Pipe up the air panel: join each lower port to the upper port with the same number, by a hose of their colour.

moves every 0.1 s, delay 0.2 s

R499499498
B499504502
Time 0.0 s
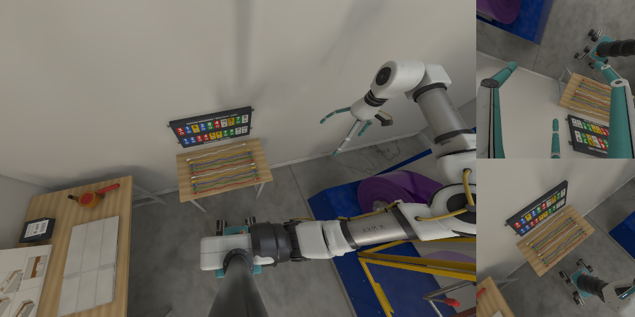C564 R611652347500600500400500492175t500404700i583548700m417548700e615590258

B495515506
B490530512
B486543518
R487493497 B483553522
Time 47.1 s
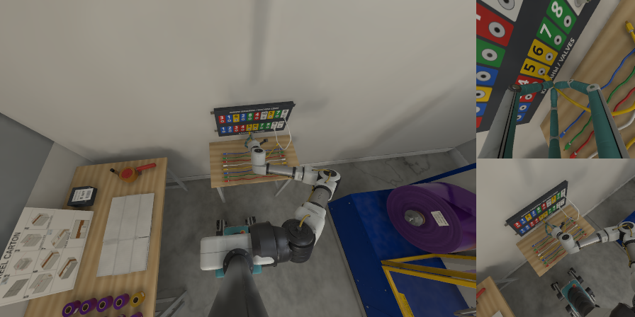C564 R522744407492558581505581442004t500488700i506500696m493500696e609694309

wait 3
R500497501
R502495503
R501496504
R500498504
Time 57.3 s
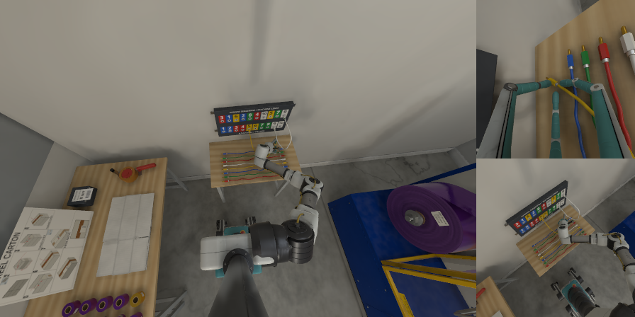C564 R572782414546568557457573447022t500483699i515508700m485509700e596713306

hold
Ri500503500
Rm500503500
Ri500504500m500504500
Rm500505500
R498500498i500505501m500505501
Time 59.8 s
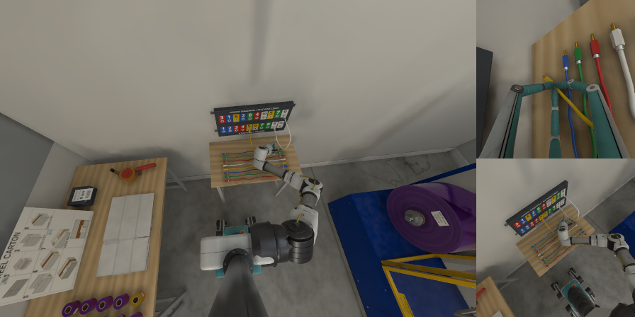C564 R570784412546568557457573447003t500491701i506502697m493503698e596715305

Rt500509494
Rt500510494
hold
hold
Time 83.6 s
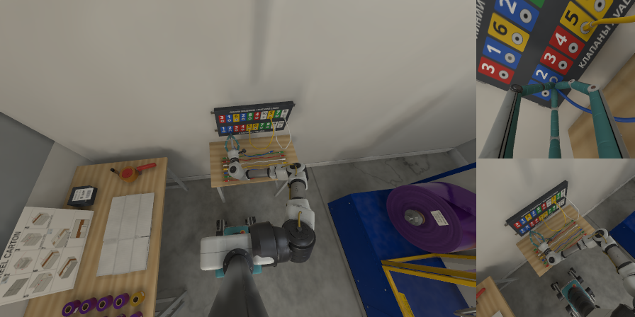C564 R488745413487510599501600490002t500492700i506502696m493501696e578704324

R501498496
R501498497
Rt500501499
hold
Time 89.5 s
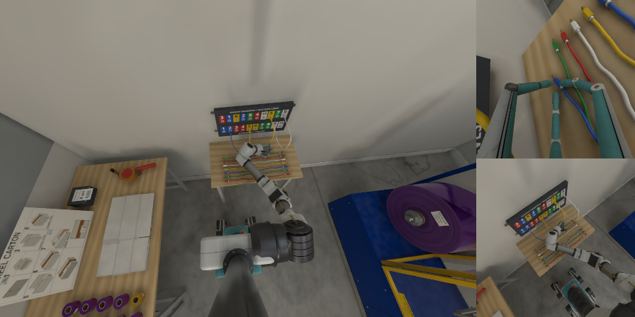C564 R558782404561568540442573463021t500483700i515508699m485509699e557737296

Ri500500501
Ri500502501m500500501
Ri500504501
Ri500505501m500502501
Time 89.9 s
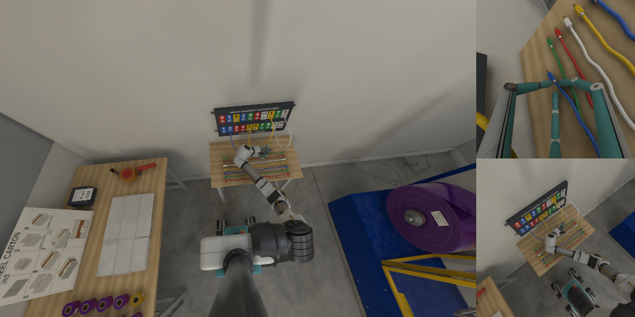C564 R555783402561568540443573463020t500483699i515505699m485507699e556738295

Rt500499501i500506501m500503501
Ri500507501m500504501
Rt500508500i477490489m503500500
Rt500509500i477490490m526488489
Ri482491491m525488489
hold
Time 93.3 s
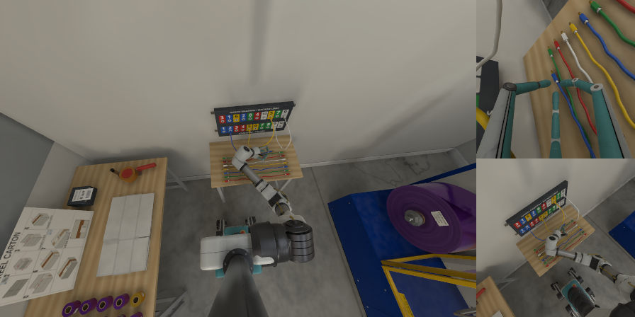C564 R553775395561568540442573463022t500482699i515508699m486509699e558740292

hold
R507501505500503500500
R515503511500506500500
R523505517500509500500
R524507518500510500500
R520512514500508500500
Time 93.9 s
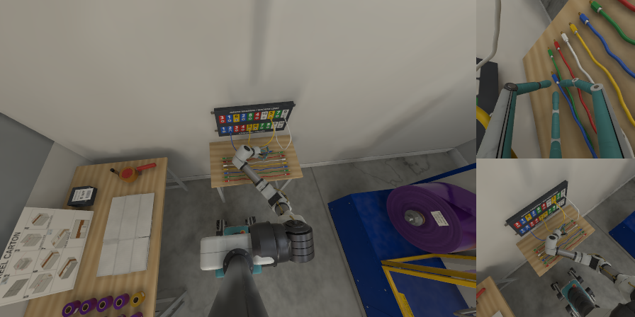C564 R555775396562568538442573465021t500483699i515508699m485509699e557739293

R514516511500506500500t500501500
R506513509
R501507510
R497501511t500499500
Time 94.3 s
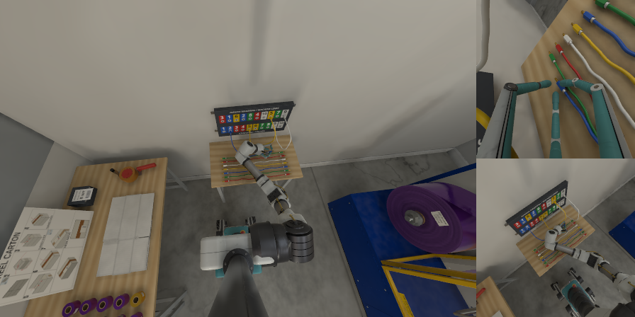C564 R562779401566568532438573470021t500483699i515508699m485509699e556737298

R495499509
R486499504
R477500498
R473503492
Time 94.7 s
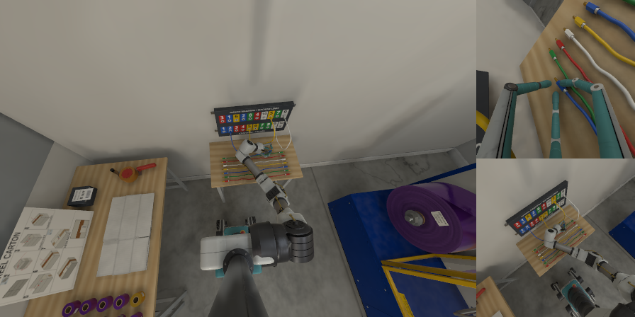C564 R563781404566568531438573471021t500483699i515508700m485509699e554735300

R475504490
R483506492
R491505495
hold
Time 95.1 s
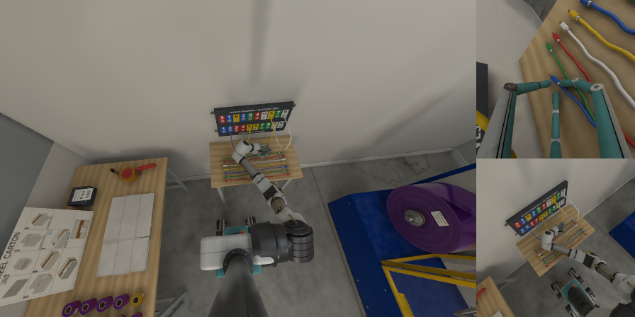C564 R556782403566568531438573471021t500483699i515508700m485509699e550735300

hold
Rm500503501
Ri500504500
Ri500505501m500504501
Rm500505501
Rt500509500i474488489m526488489
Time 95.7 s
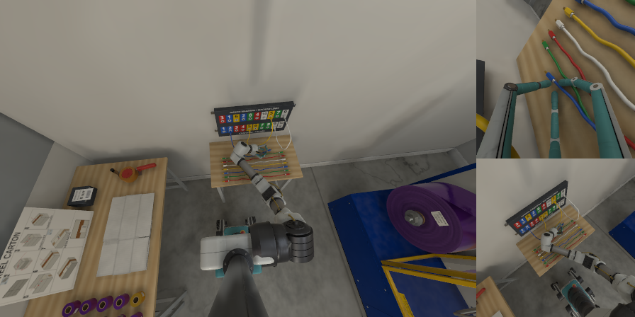C564 R553783403566568531438573471020t500483699i515506699m486506699e548735300

hold
Rt500506500
hold
hold
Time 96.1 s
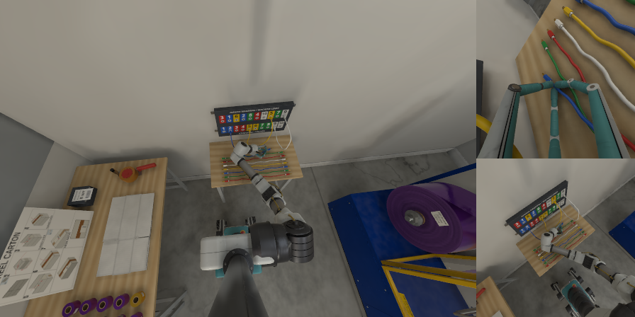C564 R553784402566568531438573471005t500488700i507500696m493500696e548735300

hold
hold
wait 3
R497488498
R494477498
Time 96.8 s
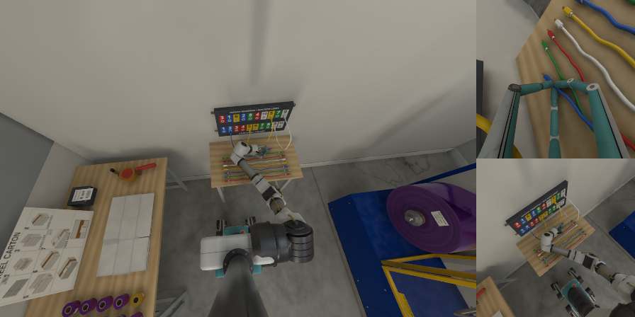C564 R554784402566568531438573471005t500488700i507500696m493500696e548735300

R491468497
R490467497
R493476497
R496486498
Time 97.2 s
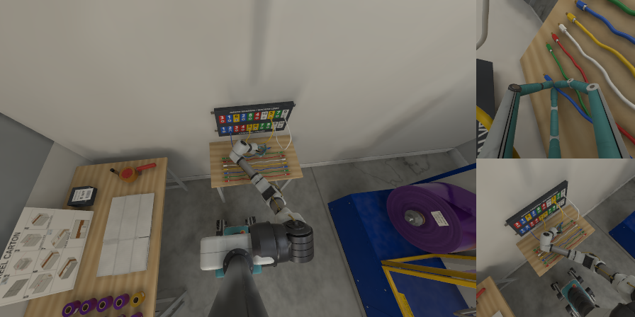C564 R552777402566568531438573471004t500488700i507499696m494500696e548735300

hold
hold
hold
R498497489500498499500
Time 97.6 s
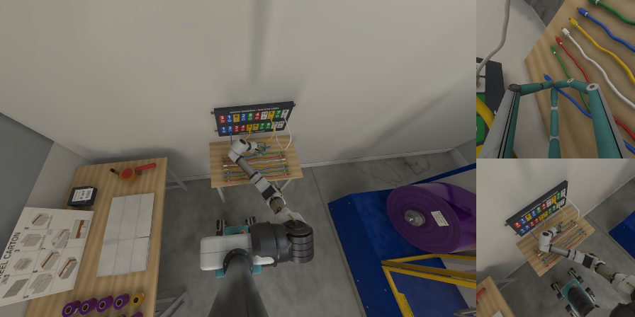C564 R551773401566568532438573471004t500488700i507499696m494500696e548735301

R498495477500494498500
R498492461500489497500
R498489451500485495500
R495486443499481492500
R491482438499479489500e532521449
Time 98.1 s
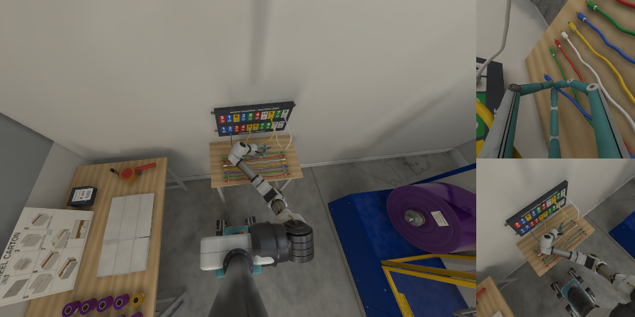C564 R550772396565567536441574468004t500488700i507499696m493500696e552738296

R485472438499479487500e513522445
R479462441499481487500e491523442
R474452450500486489500e469519449
R471447460501490491500e453515459
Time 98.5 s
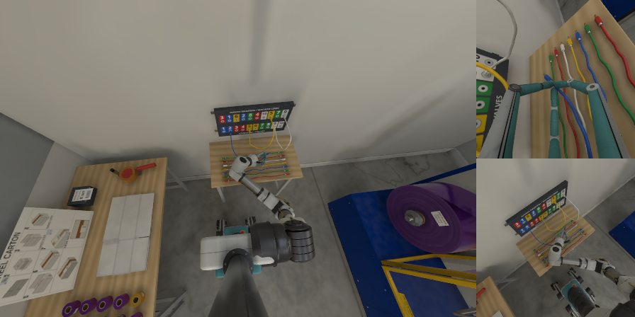C564 R547766378561561550458579455004t500488700i507499696m493500696e562745279

R468442469501494495500e436509466
R465439475501494499500e423504469
R465435479500490503500e417497469
R465434483500484506500e432493479
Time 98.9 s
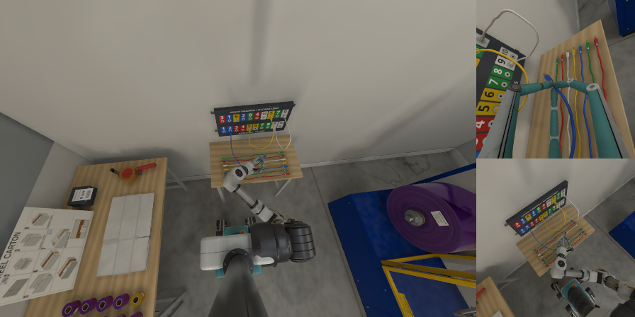C564 R538750365559555559473582450004t500488700i507499696m493500696e549751264

R469436489500476507500e457493494
R472442498501470507500e486495514
R476452510501467506500e503497527
R480463521501467505500
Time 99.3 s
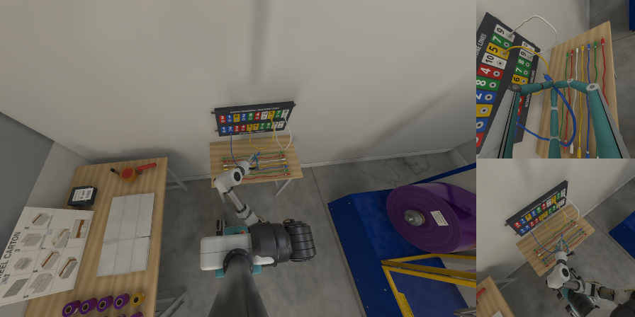C564 R527729360546559567476581446004t500488700i507499696m493500696e527750258

R485477532501470504500
R489487541501474503500
R492496552501479502500e533495538
R492500562501483502500e546491547
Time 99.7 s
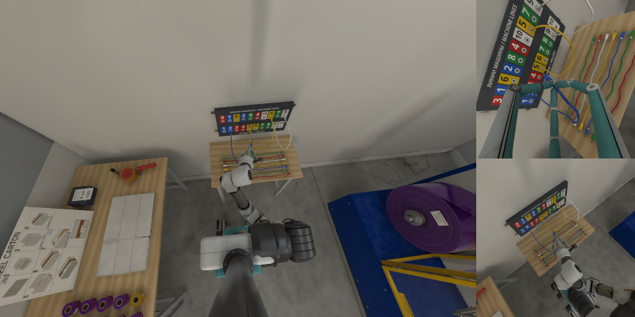C564 R518716367515560579492580440004t500488700i507499696m493500696e528748267

R492501570501488501500e559484557
R492501572e548480556
R493500565
R493500554
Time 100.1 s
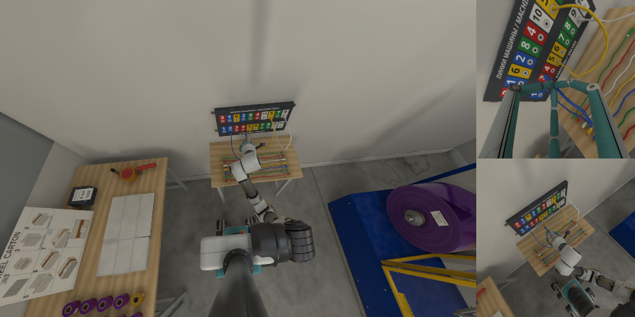C564 R514715386496560580503580440004t500488700i507499696m493500696e540746281

R494499534
R496498517
R498499505
R499498501
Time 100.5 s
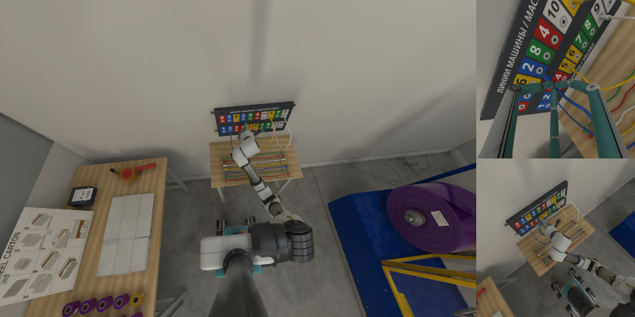C564 R511716405495560580504580441004t500488700i507499696m493500696e547739294

hold
hold
hold
hold
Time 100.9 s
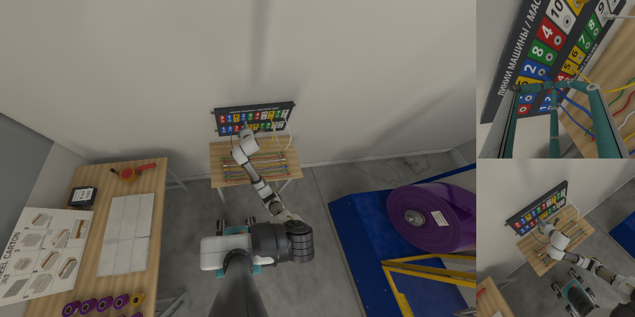C564 R511716406494559580504581441004t500488700i507499696m493500696e547739295

hold
R500497500
R501495502
R501496503
R499498504
R498501503
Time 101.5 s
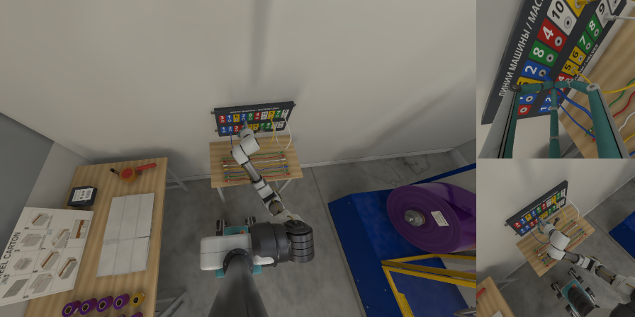C564 R512715407494559580504581441004t500488700i507499696m493500696e547738296

R497501503
R497501504
R497500505
R498499504
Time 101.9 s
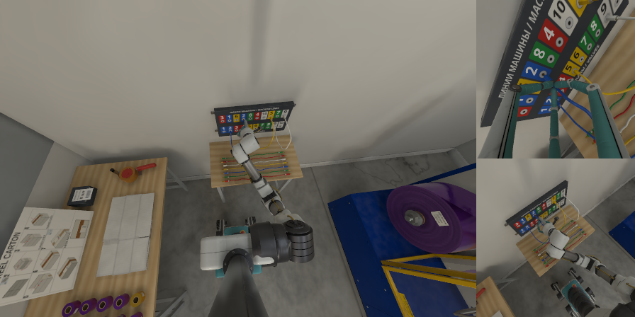C564 R511715409494559580504581441004t500488700i507499696m493500696e547738296

hold
hold
hold
R499501501507500501500e504509486
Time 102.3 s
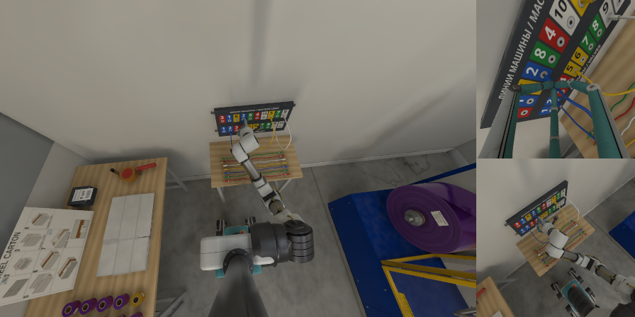C564 R511715410494559580504581441004t500488700i507500696m494500696e547737298

R499503501514500502500
R499506501520500502500
R499505502522500502500
R499505503523500502500
R499505503523500503500e513517459
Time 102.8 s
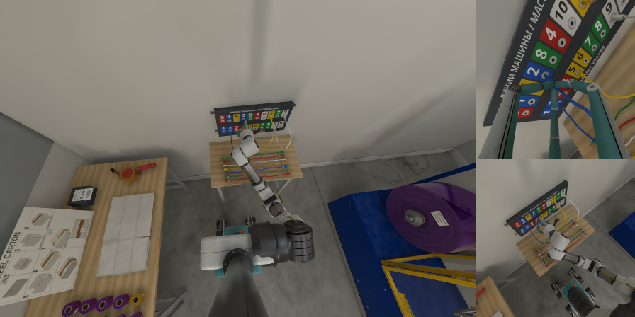C564 R511716411494550586503587450004t500489700i507500696m494500696e549741291

R499506503523500503500e508515459
R498505503522499503500e502513462
R497503507516499501500
R497502512
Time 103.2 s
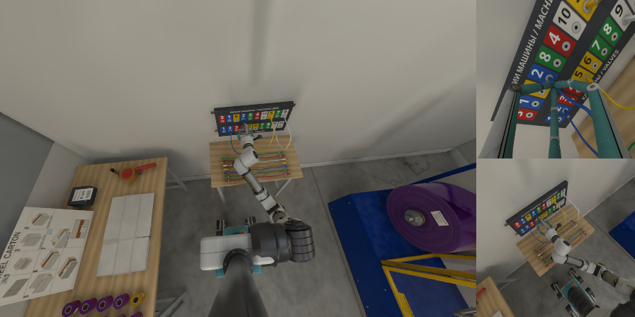C564 R511716412493527596500596473004t500489700i507500696m494500696e554747278

R497500514
R497500515
R498499514501500500500
R498499514t500504500
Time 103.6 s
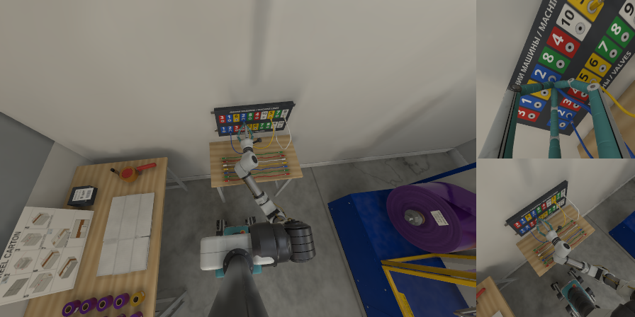C564 R511716414492514599499599486003t500489700i508500695m494500695e553749273

Rt500503500
Rt500504500
Rt500505499
Rt500506499
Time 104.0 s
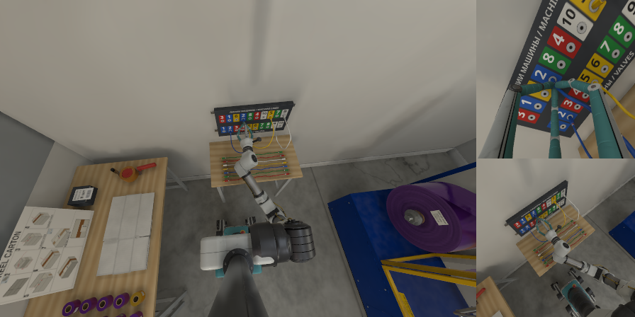C563 R510716416492513599499599486003t500490700i508501695m494501695e553749275

Rt500506499
Rt500507499
R499500506t500507498
R499500500
R500500496t500506498
R500500494t500502499
R500500494t500501499
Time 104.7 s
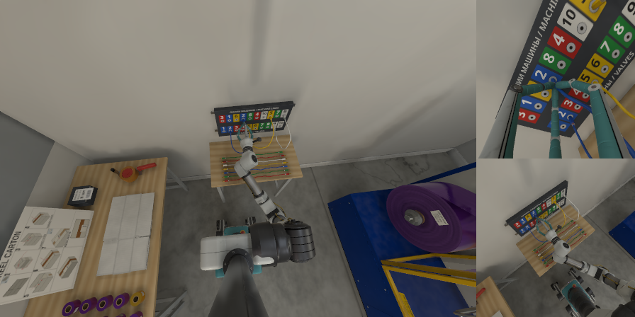C564 R510716415492513599499599487002t500491700i508502695m494502695e553749274

hold
hold
hold
hold
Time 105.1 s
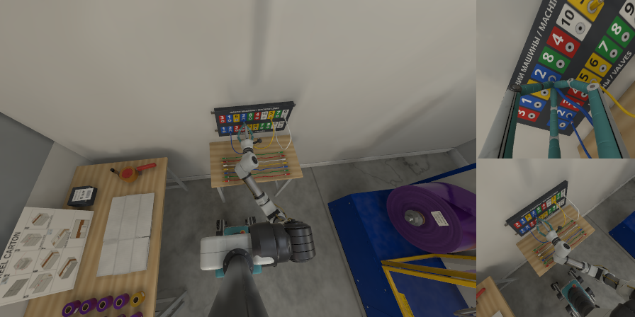C564 R511717413492513599499599486004t500488700i507499695m494498695e554749271

Rt500497499i506510504m493510505
R500498495t500494499i509513505m489513505
R501495482i510514505m488514505
R503490466i505504501m494505501e505505477
R504487446499502501500i500498499m500498499
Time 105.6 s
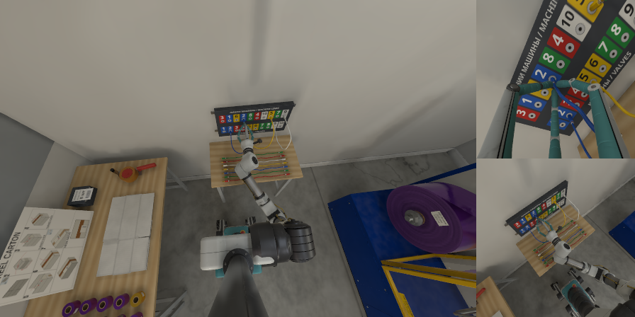C564 R511717412492513599499599486015t500485699i512507699m489506699e554749271

R506485433499503501500t500501500i498497499m503496499
R506486426498505501500e496508447
R508489424497507502500
R512496425495511503500
